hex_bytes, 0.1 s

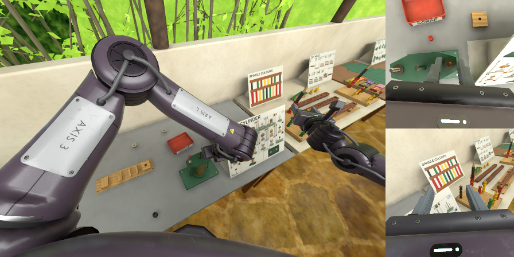R 476 353 437, 34 18 93, 94 0 -34, 61. L 80 515 323, -13 87 48, 96 0 27, 29. Base. Camera 710, 0 74 67, 100 0 0

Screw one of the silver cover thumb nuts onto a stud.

80080080080080080071D8067EF76282B7F17BCBC4800800800
